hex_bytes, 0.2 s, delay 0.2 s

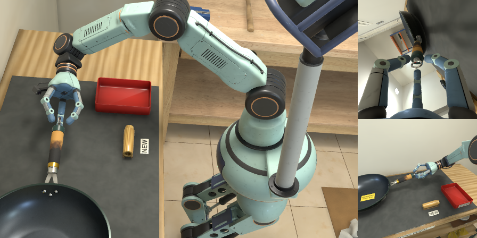R -209 965 887, 4 25 -97, 77 61 19, 35, tips 0 -25 147, 22 13 146, -22 13 146. Base. Camera 1102, 9 72 69, 99 -13 0

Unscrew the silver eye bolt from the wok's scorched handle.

7FF80B809802809B71DBA8008338007DD7EE8018237E1801800800800
